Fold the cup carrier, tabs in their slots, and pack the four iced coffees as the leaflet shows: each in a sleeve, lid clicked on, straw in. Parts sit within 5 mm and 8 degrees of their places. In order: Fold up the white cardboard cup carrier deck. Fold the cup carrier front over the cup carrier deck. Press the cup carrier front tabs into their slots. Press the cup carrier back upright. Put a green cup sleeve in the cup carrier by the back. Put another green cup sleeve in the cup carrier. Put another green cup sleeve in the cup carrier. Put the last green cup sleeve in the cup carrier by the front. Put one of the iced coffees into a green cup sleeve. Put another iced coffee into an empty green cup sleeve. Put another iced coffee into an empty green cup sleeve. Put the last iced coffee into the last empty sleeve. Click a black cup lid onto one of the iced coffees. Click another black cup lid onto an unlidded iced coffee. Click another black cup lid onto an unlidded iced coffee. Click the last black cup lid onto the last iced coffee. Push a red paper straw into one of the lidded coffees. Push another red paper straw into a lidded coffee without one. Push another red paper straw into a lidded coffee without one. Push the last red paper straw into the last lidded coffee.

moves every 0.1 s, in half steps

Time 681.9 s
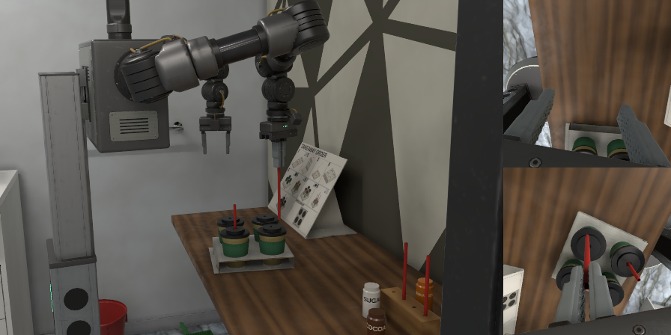C511 R517575646500600500429500429006e530480590 L469581744500600500600500500070e429490783

R459522547e493516556
R477518524
hold
hold
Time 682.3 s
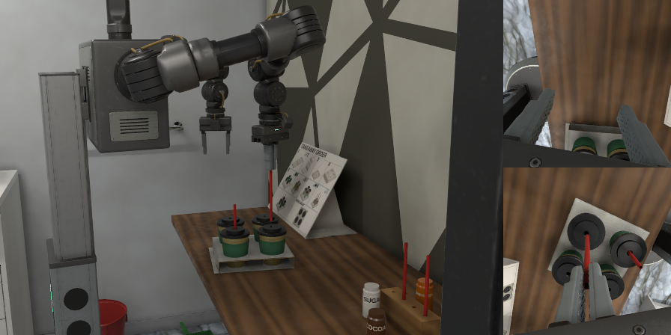C511 R513578651500600500429500429006e529482598 L469582744500600500600500500070e429490783

hold
R500500500
R501506502
R504516502
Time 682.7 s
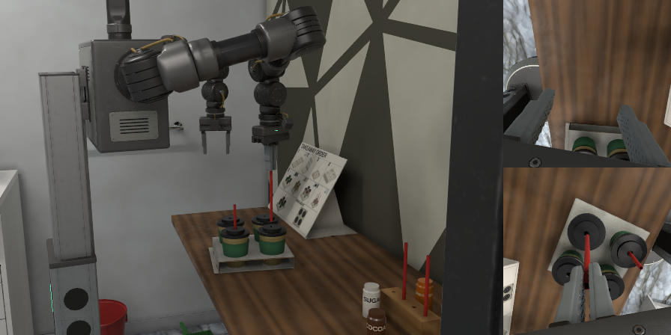C511 R513578651500600500429500429006e529483598 L469581744500600500600500500070e429490783

R506522501
R504524500
R502522499
R499522498
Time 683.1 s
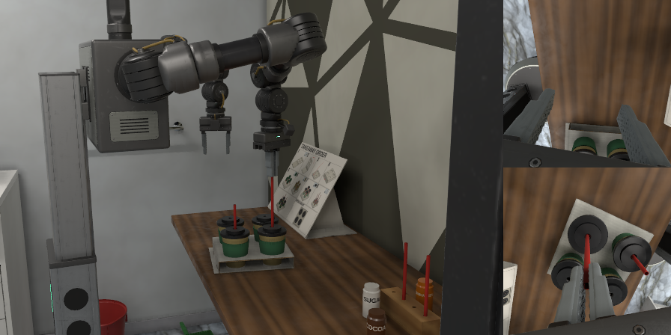C511 R514583651500600500429500429006e530486599 L469581744500600500600500500070e429490783

R498530501
R498546501
R500560500
R502572499
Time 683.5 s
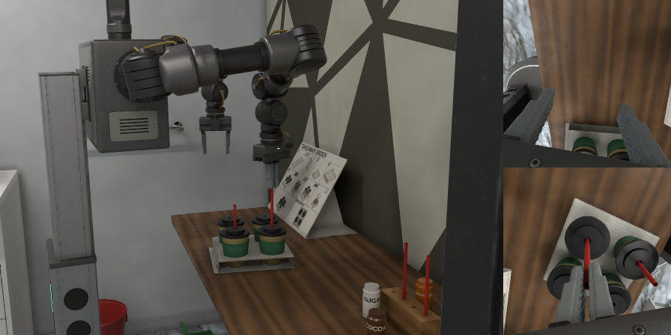C511 R514593651500600500429500429006e531493600 L469581744500600500600500500070e429490783

R502574499
R500570500e502548511
R498556501
R498540501
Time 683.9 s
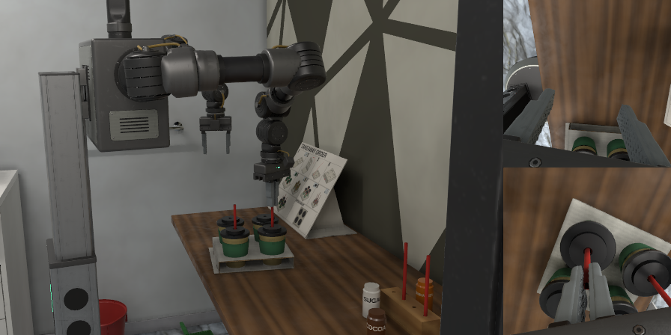C511 R514606651500600500429500429006e531503603 L469581744500600500600500500070e429490783

R499526498
R502512499
hold
hold
hold
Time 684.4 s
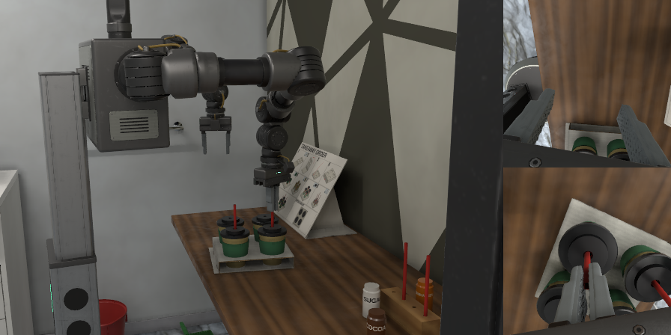C511 R514609651500600500429500429006e531506603 L469581744500600500600500500070e429490783

R500500500500500500518
hold
hold
hold
hold
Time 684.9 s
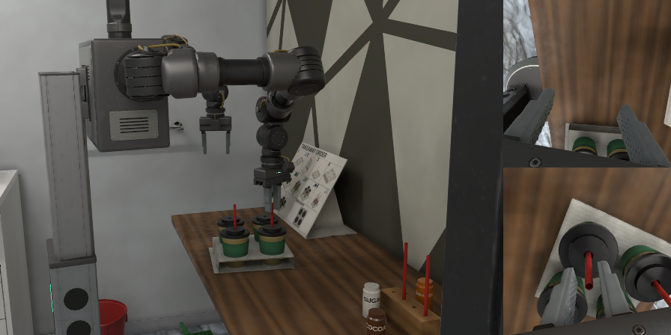C511 R514609651500600500429500429024e531506603 L469581744500600500600500500070e429490783

R497498499
R497494499
R500472500
R503448498
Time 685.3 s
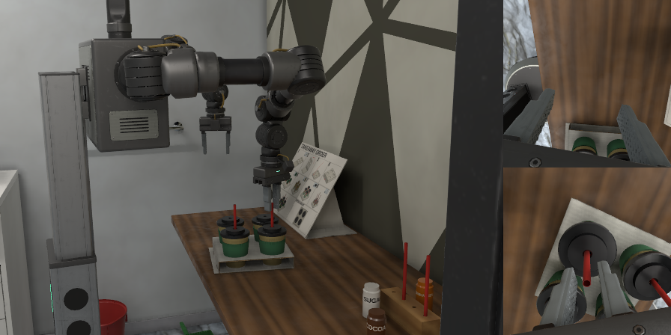C511 R514607651500600500429500429024e531505603 L469582744500600500600500500070e429490783

R510438489
R519444474
R539458445e512462433
R559472421501500502506e514468409
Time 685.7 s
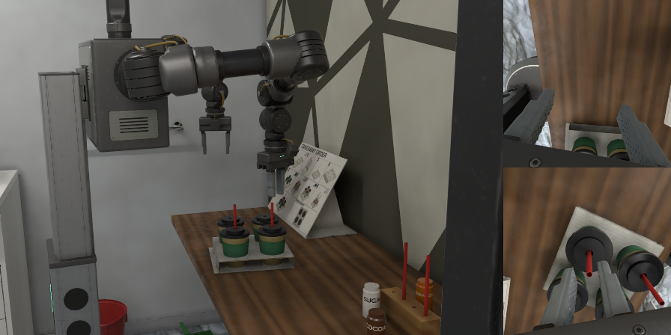C511 R516596648500600500429500429024e533496595 L468582744500600500600500500070e429490783

R571486406e512478395
R572494405
R571498406
R571500406
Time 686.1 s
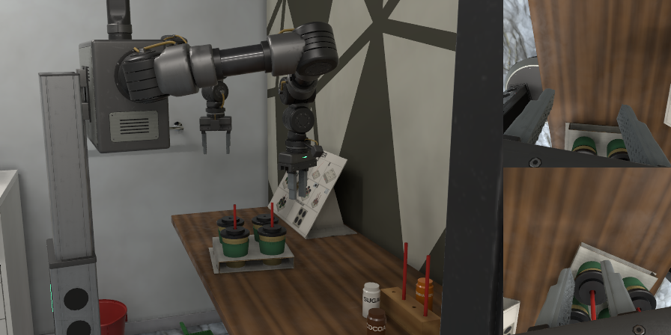C511 R532594627499600501429500429030e535493574 L469581743500600500600500500070e429490783

R572500405499500498500
R572500405e490494416
R572500405e488492428
R574500404e486496433
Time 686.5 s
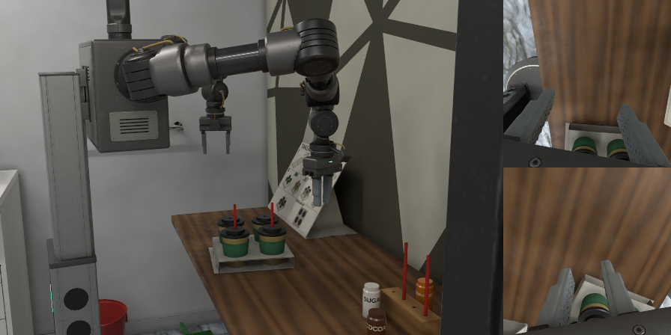C511 R547594608500600500429500429030e533492557 L469581744500600500600500500070e429490783

R571502406e486508436
R572500405e486520440
R571500406
R572500405
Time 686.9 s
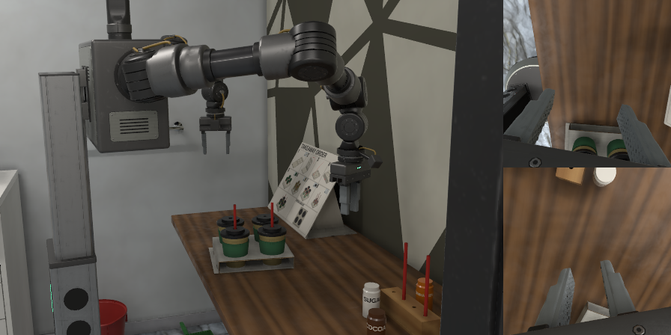C511 R559594591500600500429500429030e530495545 L469581744500600500600500500070e429490783

R572502405e490520466
R572500405
R571500406
R570500409e503520505
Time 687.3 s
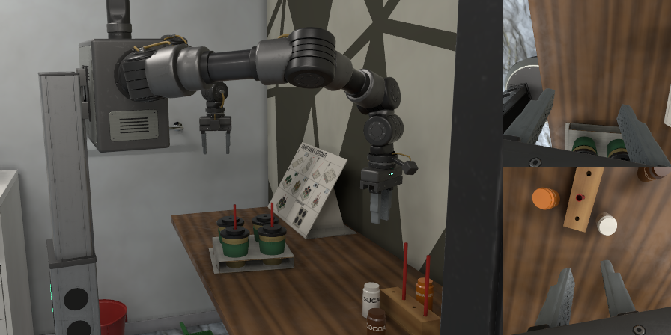C511 R576594569499600501429500429030e528498540 L469581744500600500600500500070e429490783

R557500426e505520508
R541500446
R524500471
hold
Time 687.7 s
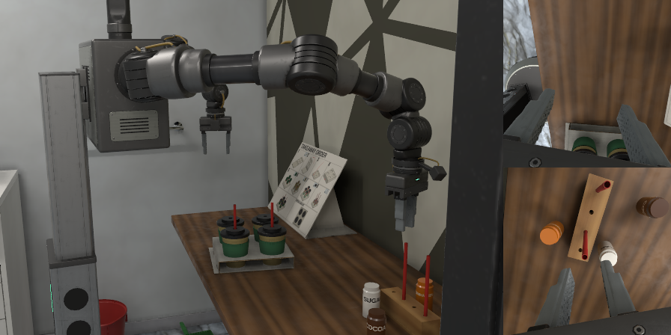C511 R585594557500600501429500429030e530501542 L469581744500600500600500500070e429490783

hold
hold
hold
R502522499
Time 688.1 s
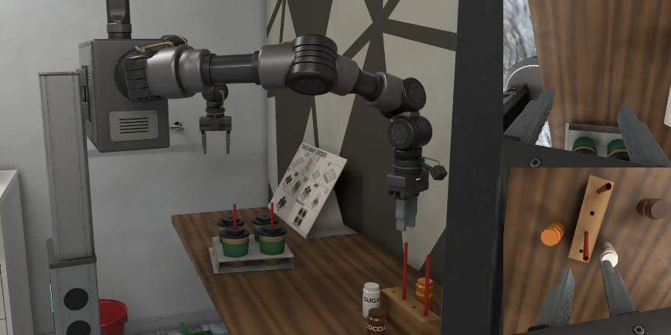C511 R585594557500600500429500429030e530501542 L469581744500600500600500500070e429490783

R504544500
R502554499
R503550501
R500546500
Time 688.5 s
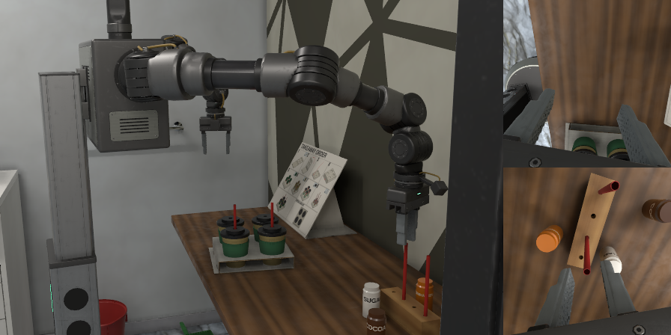C511 R586603557500600500429500429030e531508545 L469581744500600500600500500070e429490783

R500540500
R498524501
R500508500
R500500500
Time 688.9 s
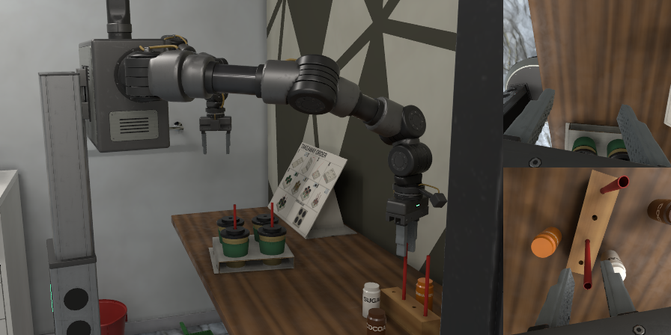C511 R586609557500600500429500429030e531512546 L469581744500600500600500500070e429490783

R499500498500500500470
hold
hold
hold
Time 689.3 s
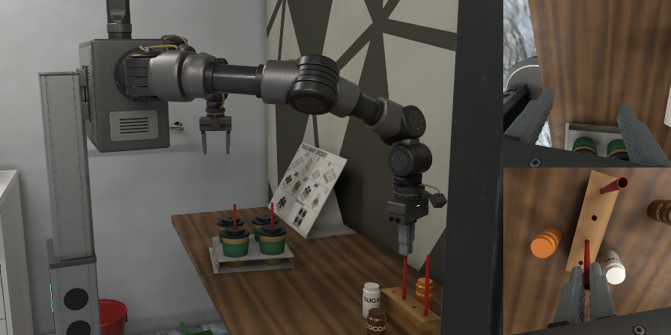C511 R586609557500600500429500429006e531512546 L469581744500600500600500500070e429490783

hold
hold
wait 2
R500472500
R500442500
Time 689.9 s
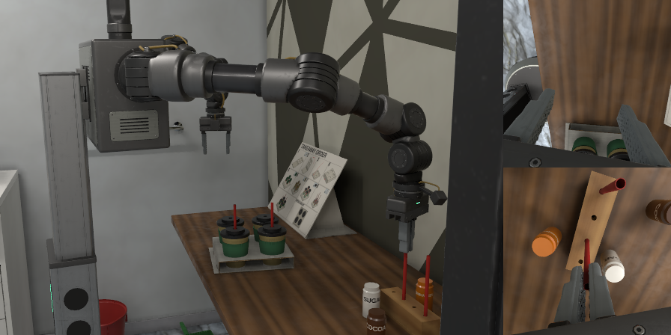C511 R586606557500600500429500429006e531511546 L469581744500600500600500500070e429490783

R499412503
R494402506
R481406522
R466420543
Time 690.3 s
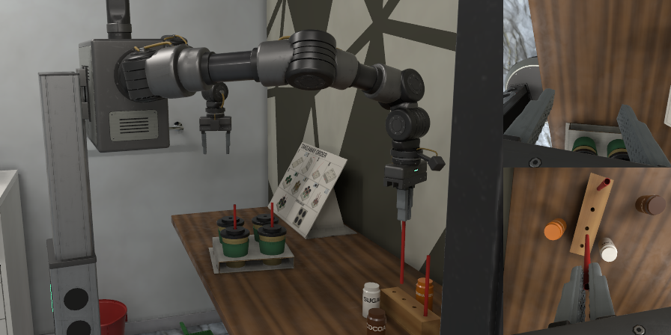C511 R584587560500600500429501429006e529499541 L469581744500600500600500500070e429490783

R450440567e488454484
R440460580
R433474592
R431482593
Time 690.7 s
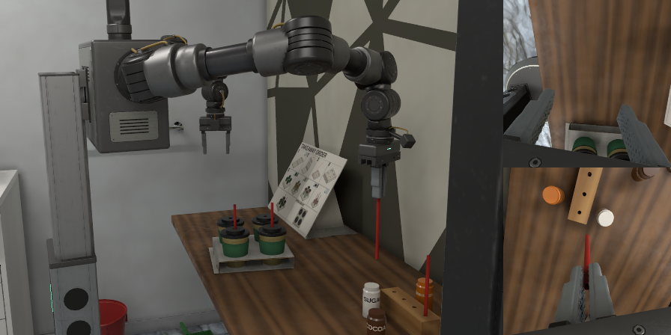C511 R572579576501600500429500429006e527492538 L469581744500600500600500500070e429490783

R431488593e504474521
R431494593e508470535
R428498595
R428500595
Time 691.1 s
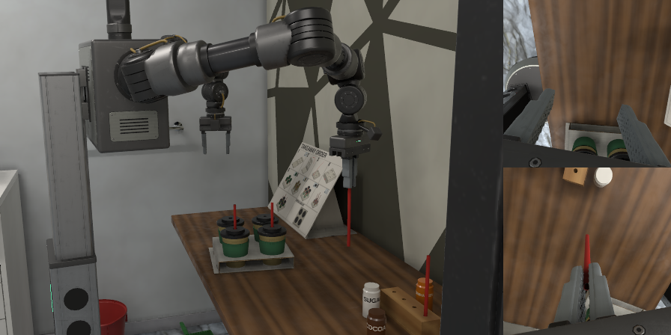C511 R558578595501600500429500429006e528488544 L469581744500600500600500500070e429490783

R429500594
R431502593500500500500e516494563
R431502593e512476575
R433500589e510478579
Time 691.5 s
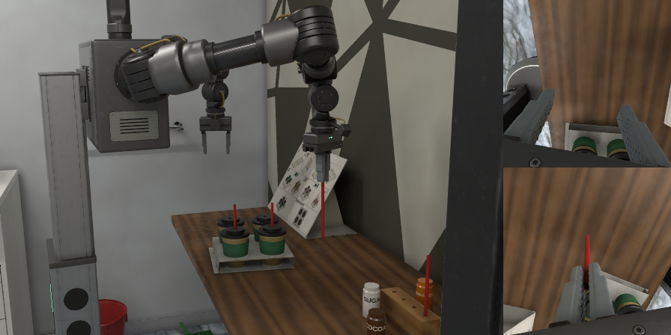C511 R544578614501600500429500429006e531486557 L469581744500600500600500500070e429490783

R444498576e507488567
R455500557e506500551
R476500529e503500527
hold
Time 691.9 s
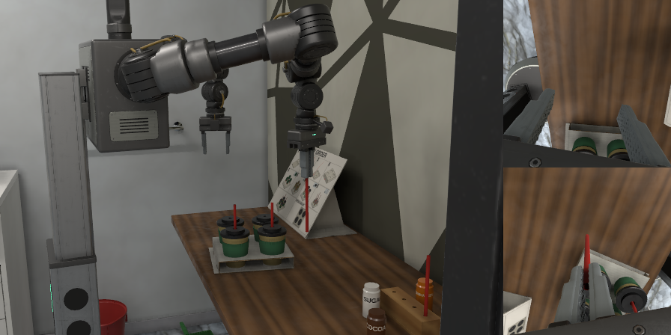C511 R536578624501600500429500429006e533484568 L469582744500600500600500500070e429490783

hold
hold
R500500500
B500500505
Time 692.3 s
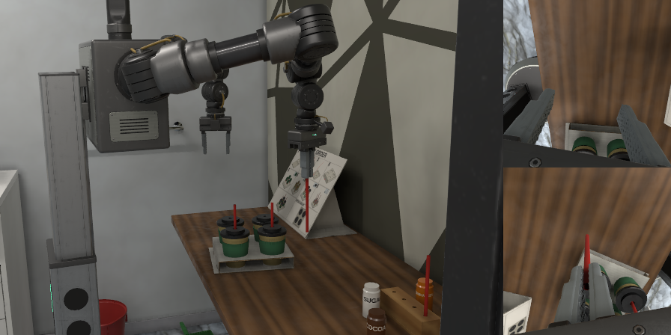C511 R536578623500600500429500429006e532484568 L469581744500600500600500500070e429490783

B500500519
R499500503 L498500501 B500500538
B500500551
B500500556
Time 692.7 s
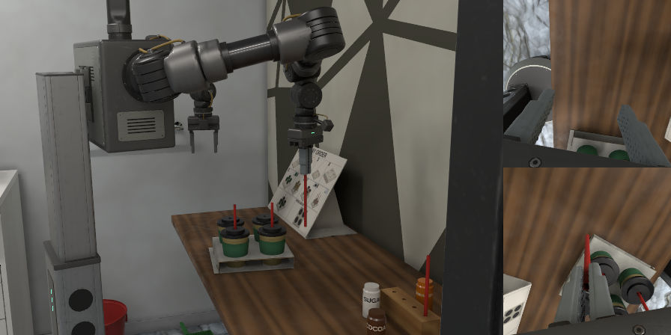C511 R536578639500600500438500421006e538484581 L455581751500600500599500512070e414490785

R496498505 L495500503 B500500551
B500500538
L502498496 B500500519
R505502492 L506498494
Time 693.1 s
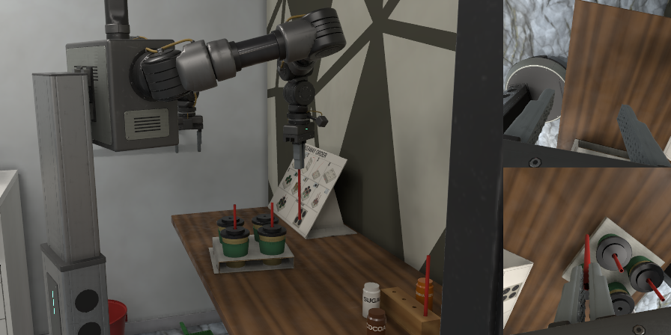C511 R534578653501600499446500416006e542484597 L442582756500600500598500521070e395490786

R505502492
hold
hold
hold
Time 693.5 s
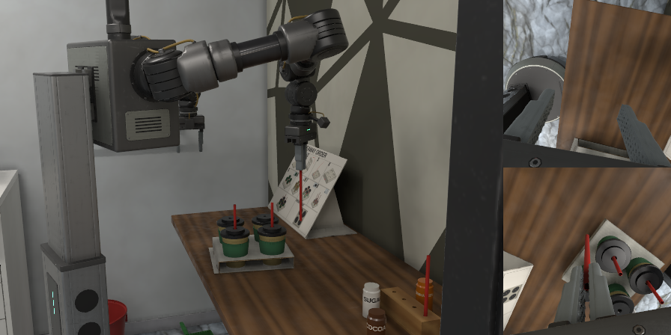C511 R535578652500600500445500416006e542484596 L444581755500600500598500520070e396490786

R498498501
hold
hold
hold
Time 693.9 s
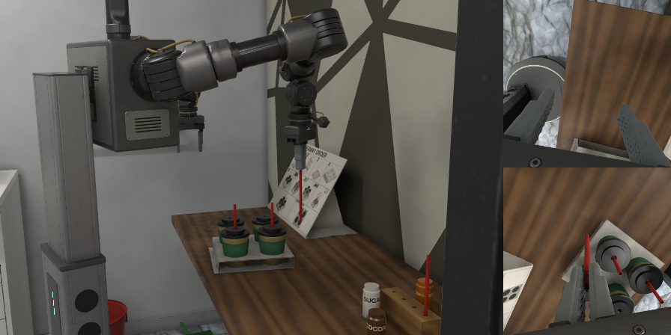C511 R535578651500600500445500416006e542484596 L443581755500600500598500520070e396490786

hold
R489488512
R475478525
R458478545
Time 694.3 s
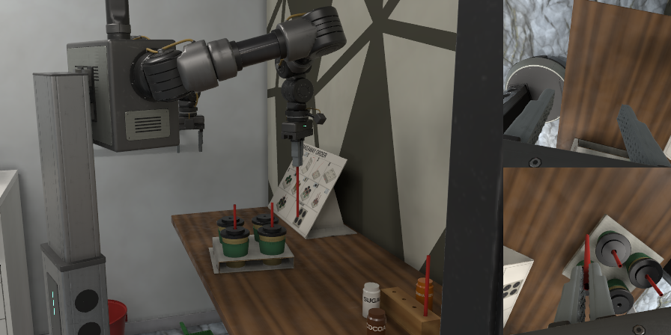C511 R532575655501600500445500416006e542483598 L443581755500600500598500520070e396490786

R444486561
R434494572
R431498574
R431504571e471502585
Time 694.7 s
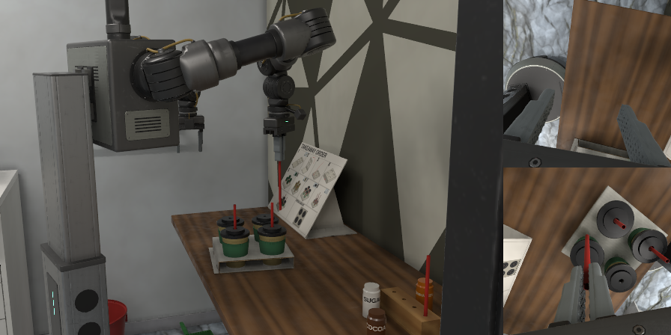C511 R519574669501600500445500416006e538482614 L443582755500600500598500520070e396490786

R436508567e469502579
R450516552501498502500e474510564
R467520535
R486516516
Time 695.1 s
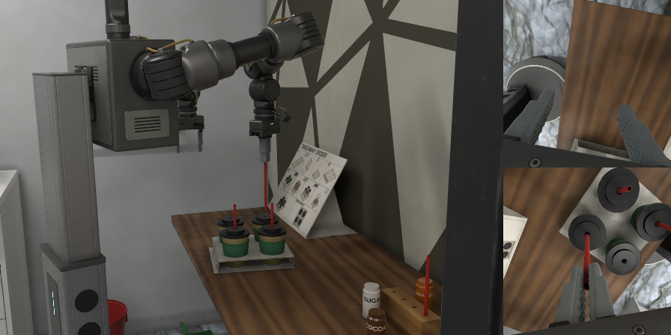C511 R509577679500600500446500416006e533484627 L443582755500600500598500520070e396490786

hold
hold
hold
hold
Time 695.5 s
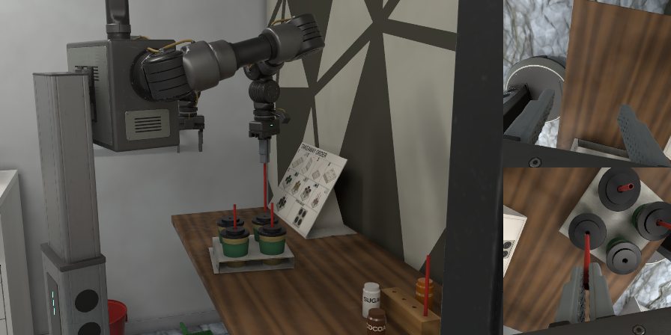C511 R509578679500600500446500416006e533485628 L443581755500600500598500520070e396490786

R499510498
R499520498
R501526497
R501524497
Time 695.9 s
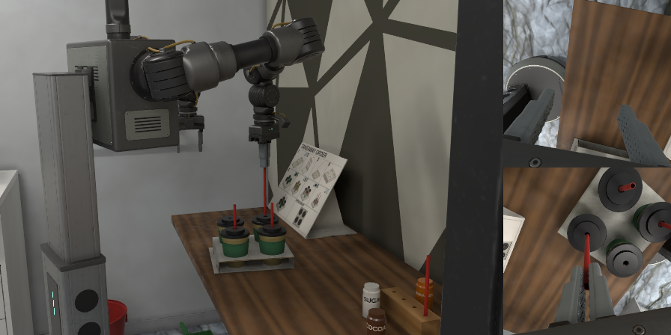C511 R509582678500600500446500416006e533487628 L443581755500600500598500520070e396490786

R499522498
R500524500
R500538500
R500552500
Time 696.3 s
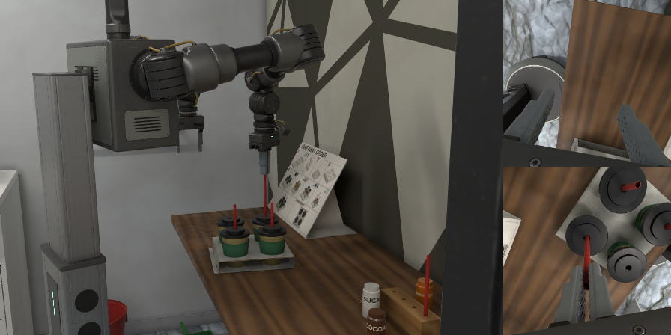C511 R509588678500600500446500416006e534492629 L443581755500600500598500520070e396490786

R500568500
R500576500
R500572500e499548510
R500562500
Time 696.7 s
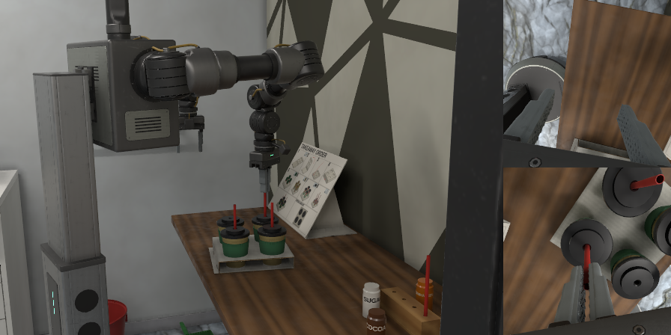C511 R510603679500600500446500416006e534502631 L443582755500600500598500520070e396491786

R500548500
R499534498
R499518498
hold
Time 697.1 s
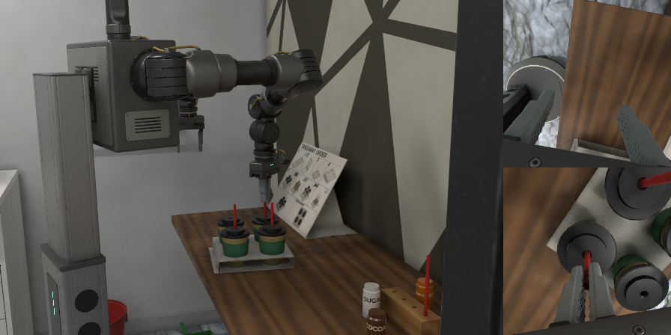C511 R509609678500600500446500416006e533508632 L443581755500600500598500520070e396491786

hold
R500500500
hold
R500500500500500500518
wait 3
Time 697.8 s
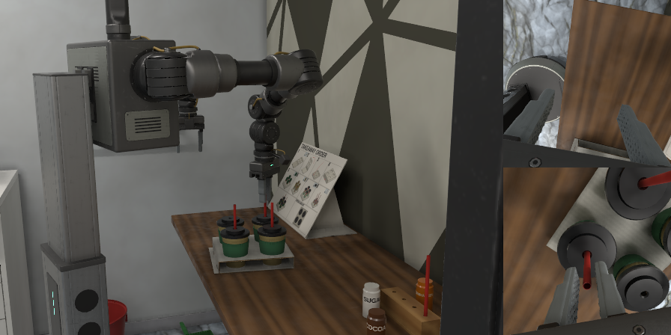C511 R509609679500600500446500416024e533508632 L443581755500600500598500520070e396491786

hold
hold
R500486500
R500460500
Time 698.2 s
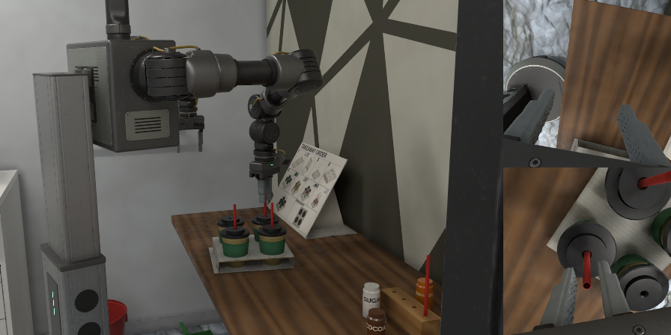C511 R509609679500600500446500416024e533507632 L443581755500600500598500520070e396491786

R503440493
R510438482
R523448457
R541464430e529462430
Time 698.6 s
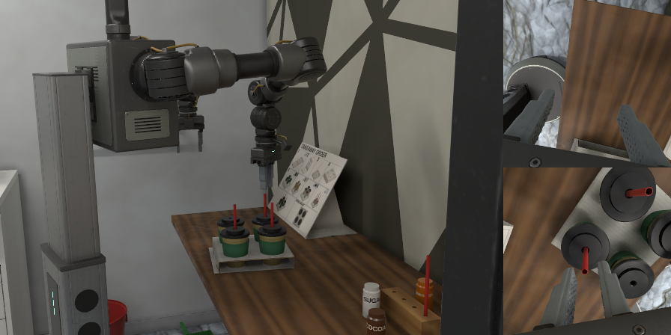C511 R511598676500600500446500416024e536499627 L443582755500600500598500520070e396491786

R555478407500500500506
R558490397
R559496394
R558498397
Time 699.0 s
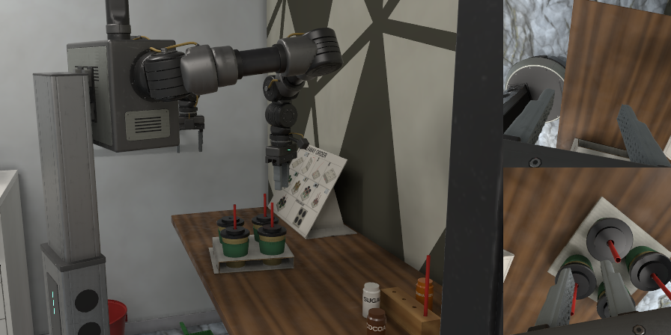C511 R523593655500600501446501416030e543495606 L443581755500600500598500520070e396491786

R558500397e517494388
R558500397e510492388
R557500398
R558500397
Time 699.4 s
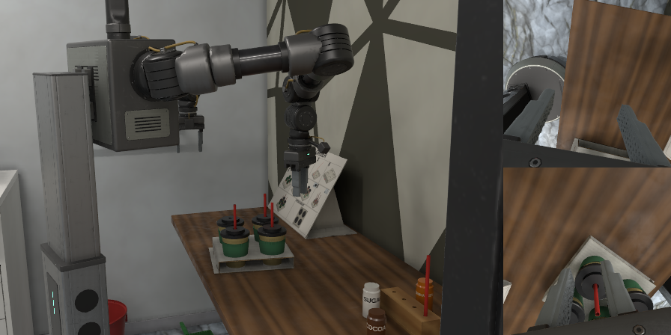C511 R534593635500600501446500416030e545494582 L443582755500600500598500520070e396490786

R560500396
R560500396
R560500396e478498398
R557498398e474510403
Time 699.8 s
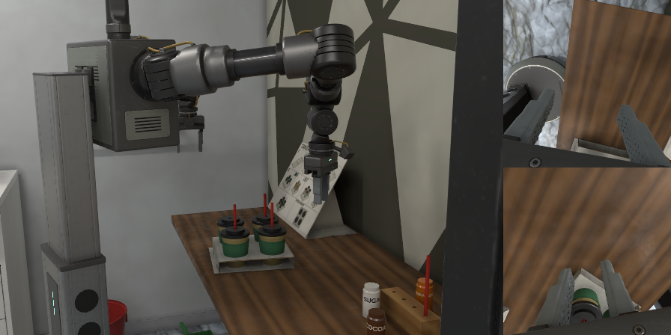C511 R545594616500600501446500416030e542495560 L443581755500600500598500520070e396490786

R557498398e471518409
R558500397
R558500397
R558500397
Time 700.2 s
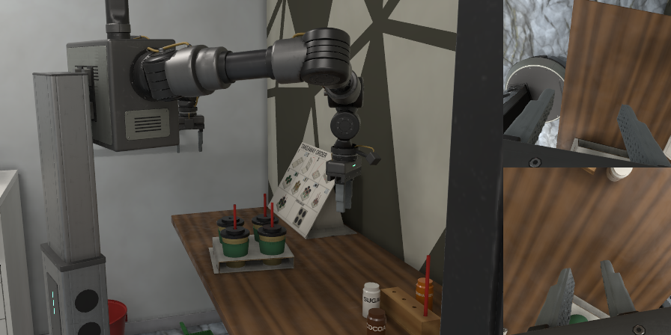C511 R558593593500600501446500416030e536498543 L443581755500600500598500520070e396490786

R558498397
R558498397
R558500397
R558500397
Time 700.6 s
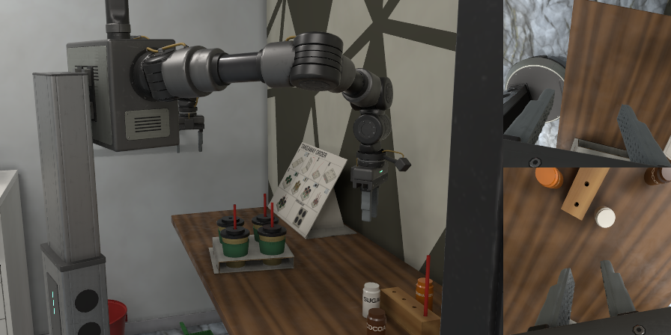C511 R570593572500600501446500416030e530500532 L443581755500600500598500520070e396490786

R558500400e488502481
R559500399e495502492
R559500399e502506503
R558500400e508512509
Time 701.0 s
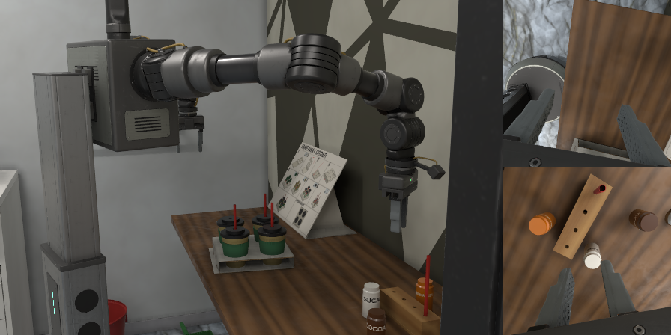C511 R580593554500600501446500416030e529501530 L443582755500600500598500520070e396491786

R552498410e514510519
R544498427
R530500453
hold
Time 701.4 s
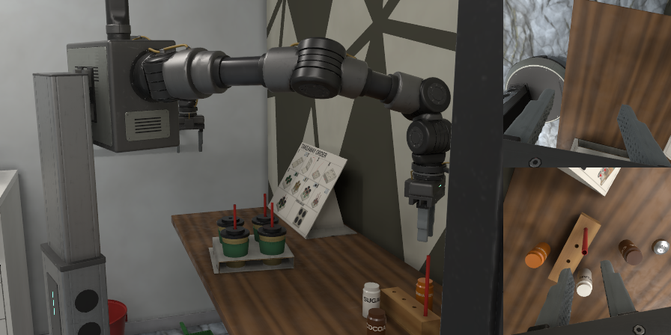C511 R590593536500600501446501416030e532503535 L443581755500600500598500520070e396491786

hold
hold
R500498500499502498500
hold
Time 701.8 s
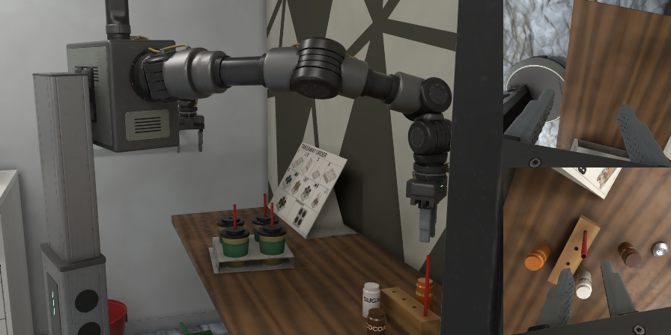C511 R591593535500600500446500416030e532503535 L443581755500600500598500520070e396491786

hold
R504524502
R507548503
R506558501e515542524
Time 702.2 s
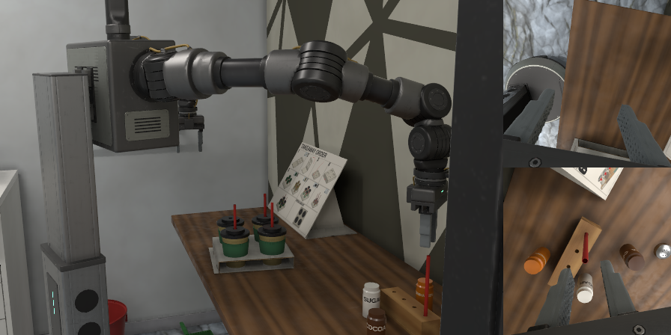C511 R591597535500600500446500416030e533506537 L443581755500600500598500520070e396491786

R506554501501500502500e512542523
R502550499
R500542500
R501522502
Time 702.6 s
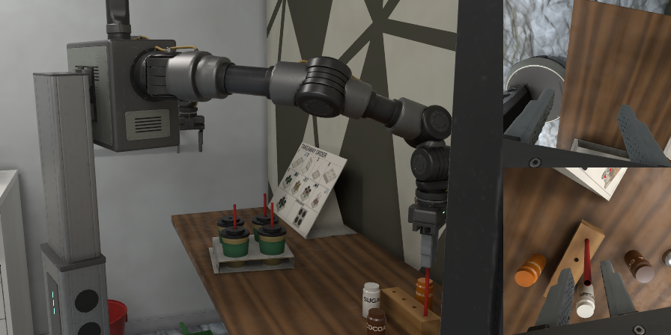C511 R592608536499600500446500416030e535513541 L444581755500600500598500520070e396490786

hold
hold
R499498498499500498470
hold
